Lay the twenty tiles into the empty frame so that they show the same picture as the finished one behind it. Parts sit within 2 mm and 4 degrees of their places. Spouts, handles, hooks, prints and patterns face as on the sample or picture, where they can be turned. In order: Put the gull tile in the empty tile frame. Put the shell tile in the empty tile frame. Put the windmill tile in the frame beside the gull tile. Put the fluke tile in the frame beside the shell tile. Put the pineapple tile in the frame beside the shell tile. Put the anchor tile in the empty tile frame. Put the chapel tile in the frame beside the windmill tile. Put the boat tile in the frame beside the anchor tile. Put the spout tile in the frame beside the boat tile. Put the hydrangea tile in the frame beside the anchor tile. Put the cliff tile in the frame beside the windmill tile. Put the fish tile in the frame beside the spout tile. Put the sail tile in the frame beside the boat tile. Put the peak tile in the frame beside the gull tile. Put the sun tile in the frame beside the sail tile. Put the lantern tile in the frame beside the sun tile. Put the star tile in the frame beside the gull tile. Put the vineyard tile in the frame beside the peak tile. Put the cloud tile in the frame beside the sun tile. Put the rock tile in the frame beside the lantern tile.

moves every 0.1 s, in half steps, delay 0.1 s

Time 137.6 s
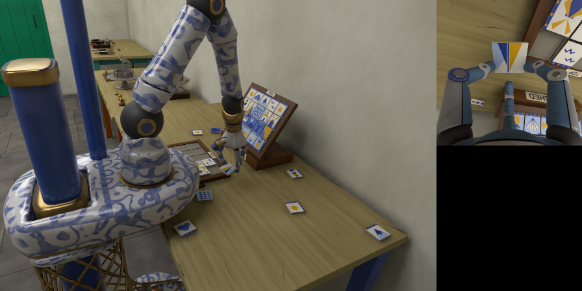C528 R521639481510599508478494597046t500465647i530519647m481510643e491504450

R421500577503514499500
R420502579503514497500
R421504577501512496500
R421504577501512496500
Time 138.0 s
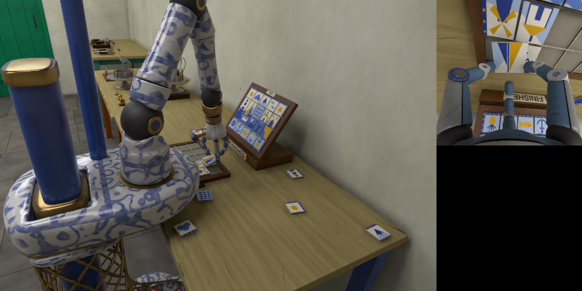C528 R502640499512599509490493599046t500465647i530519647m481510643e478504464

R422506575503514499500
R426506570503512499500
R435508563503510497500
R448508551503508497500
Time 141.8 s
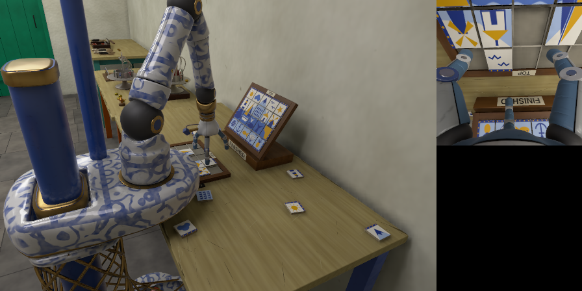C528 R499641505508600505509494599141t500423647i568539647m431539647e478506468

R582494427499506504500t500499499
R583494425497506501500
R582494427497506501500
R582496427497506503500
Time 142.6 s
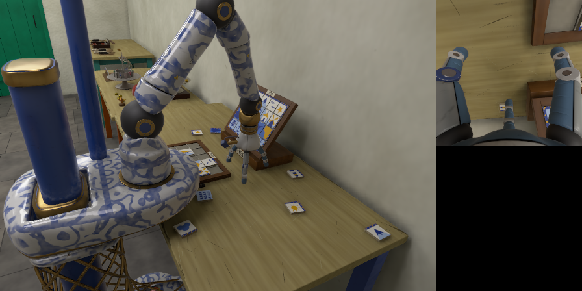C528 R532639475504600503517496599142t500418646i571541647m429541647e499507444

R582498427497506501500
R583500425499506502500
R584500427499506502500
R584500427499506502500
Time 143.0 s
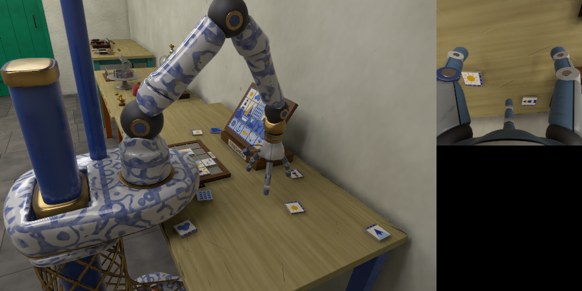C528 R552639458502600502521498598142t500418646i571541647m429541647e507511434

R582500427497506501500
R582502427497506501500
R585504426497506501500
R584504427499504502500
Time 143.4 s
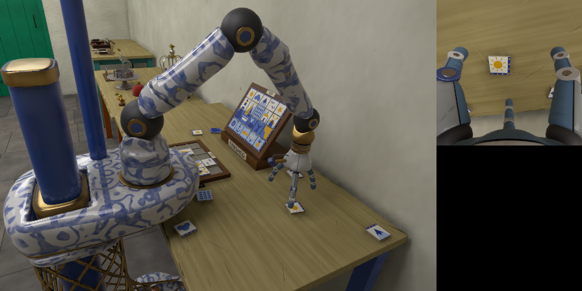C528 R569639442500600501525499597142t500418646i571541647m429541647e515519426

R582504427499504502500
R582504427497506501500
R581506429497506501500
R575508433499504502500
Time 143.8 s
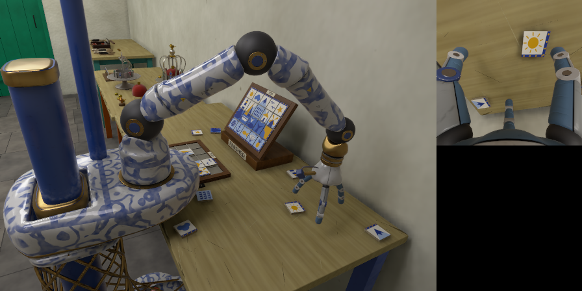C528 R587640426497600500529501596142t500418646i571541647m429541647e523530418

R569508439499504502500
R555508453498504499500
R541508466
R525508480498502499500
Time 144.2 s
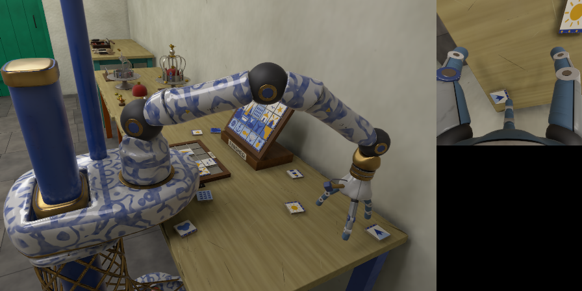C528 R601642413495600500532502595142t500418646i571541647m429541647e530545414

R513506488
R505504498
hold
R500500500
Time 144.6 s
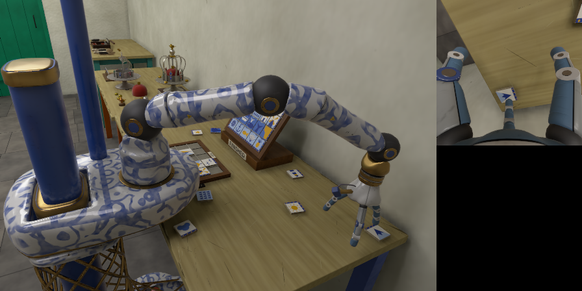C528 R605643410495600499533503595142t500418646i571541647m429541647e532551413

hold
hold
hold
R503512499
R506526496
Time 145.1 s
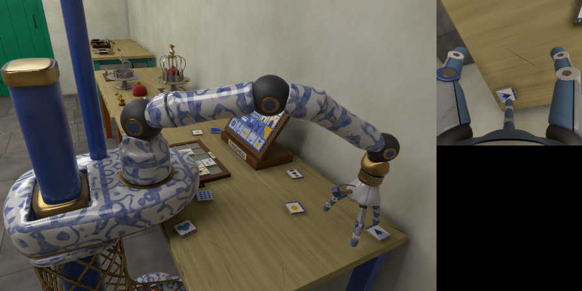C528 R605643410495600499533503595142t500418646i571541647m429541647e532551413

R508532495
R506528496
R503520499
R500510500
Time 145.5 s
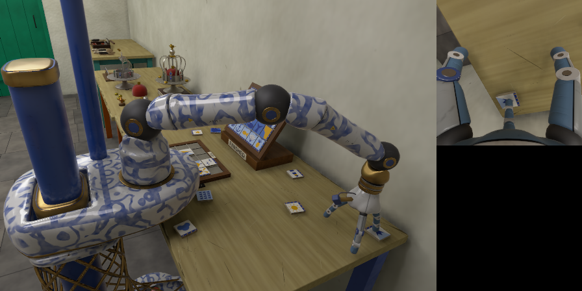C528 R606649409495600499533503594142t500418646i571541647m429541647e533557413

R495504502
R486504503
R473502509m501500500
R461500513m503500501
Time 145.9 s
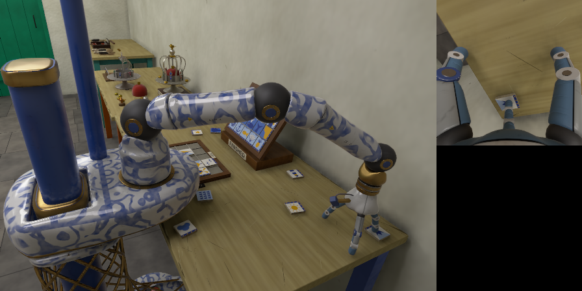C528 R605650410496600499533502594142t500418646i571541647m426541646e533555413

R456500515m504500501
R451500515m504500501
R453500516m504499501
R458500514m504499502
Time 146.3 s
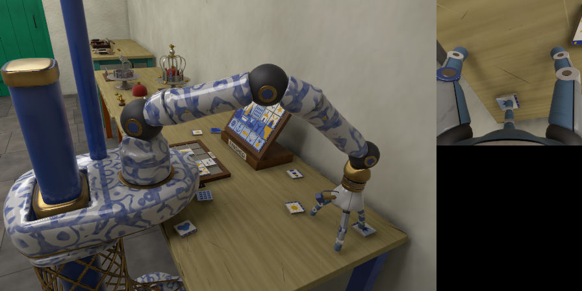C528 R596650413496600499533502595142t500418646i571541647m427542646e530545413

R470500510
R481500505m503498502
R490502503
Rm504498501
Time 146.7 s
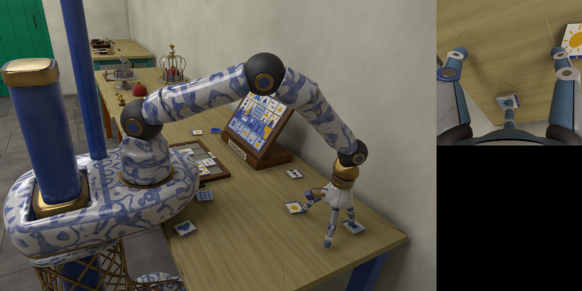C528 R589650415496600499533502595142t500418646i571541647m428542646e527539414

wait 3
Rm504498502
R500492500t500507501i495497500m507496501
R504474501500498500500t500512501i490494500m511493501
R516456504501494496500t500512500m510494500
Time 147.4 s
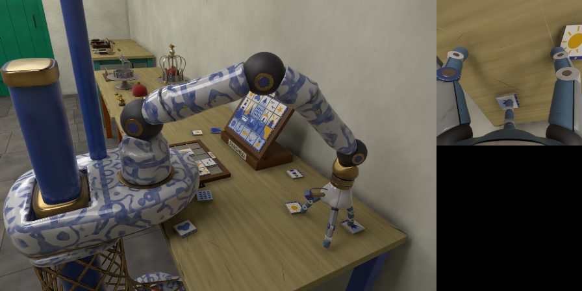C528 R589650415496600499533502595142t500420646i570541647m431540647e527538414

R534442507502488488500t500509499i492495499m508495499
R553448512505482482500t500506499i491495499m509495499
R569464516507478477500t500504500i491495500m509494500
R573486517509476478500t500505500i490494500m510494500
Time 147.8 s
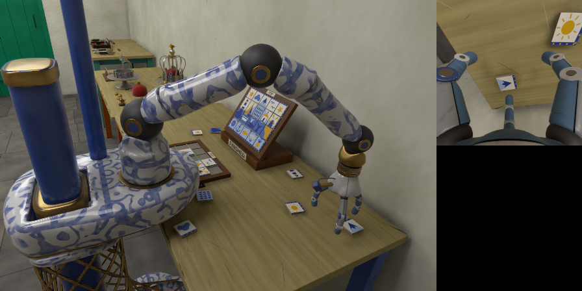C528 R596639417504600501525498597115t500434646i557533647m444533647e525534413

R571502517509476478500t500506500i489494500m511494500
R561516515508480479500t500508500i490494500m510494500
R544528513506486485500t500509500i490494500m509495500
R529528509505492491500t500509500i496497500m504497500
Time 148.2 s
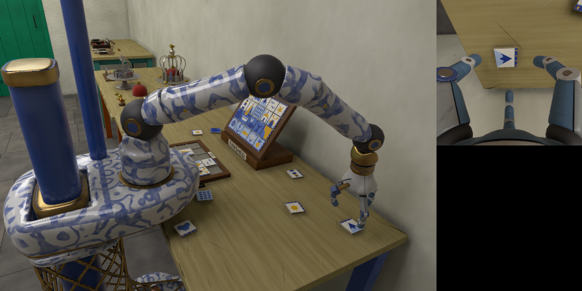C528 R609638420516598507509491599095t500439646i547527647m455526647e527540410

R515520506502496494500t500508500i496497500m503498500
R506510502t500508500
R500504500t500501500i497499500m503498500
Rt500504500i492496499m508496499
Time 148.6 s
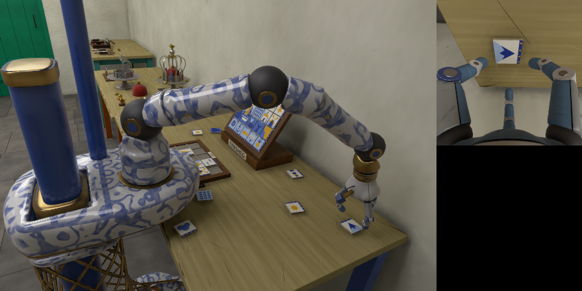C528 R615643422521597511503488599077t500451646i540522647m461522647e529545410

Rt500503500i499500500m501500500
Rt500505500i496498500m503498500
Rt500502500i503502500m496502500
hold
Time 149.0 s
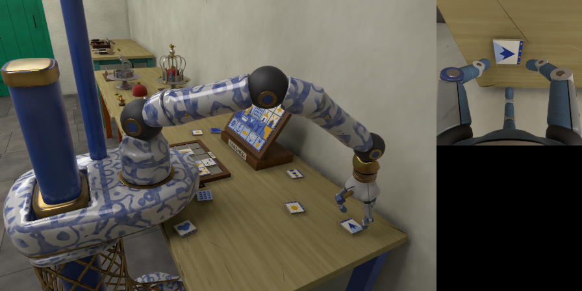C528 R615643422522597511503488599068t500455646i536521646m465520646e529545410

Rm497502500
hold
R502504501
R508512501500502500500
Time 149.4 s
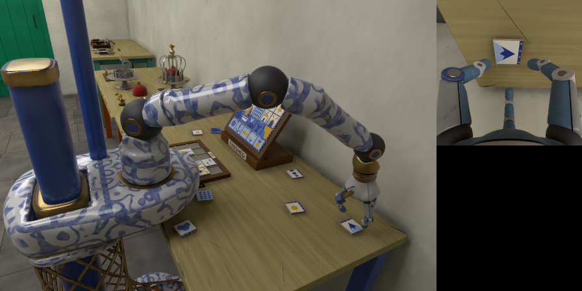C528 R615643422522597511503488599071t500456647i538522646m462522646e529545410

R510522502500504500500
R512528502
R510526502500502500500
R506524500
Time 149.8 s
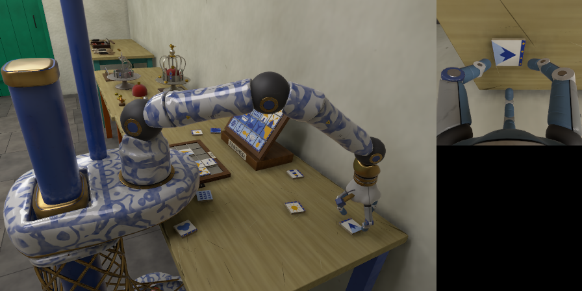C528 R617647422522597510505488599072t500456647i538522646m462522646e531549411

R503518499t500505500i495497500m505497500
R500512500t500511500i491494500m510494500
R500506500t500512500i490494500m510494500
Rt500508500m506496500
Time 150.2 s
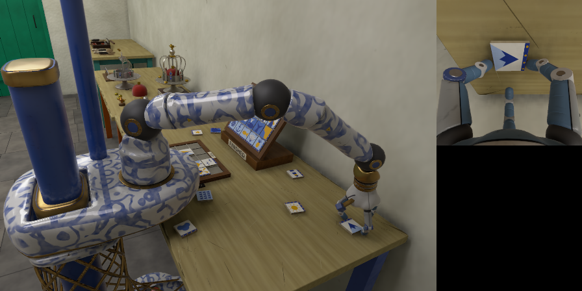C528 R618651422522597510505488599063t500461647i535520646m466520647e532553411

Rt500501499i497497499m501499499
Rt500504498i493494497m504498498
Rt500507497i490492496m507496497
Ri491492497
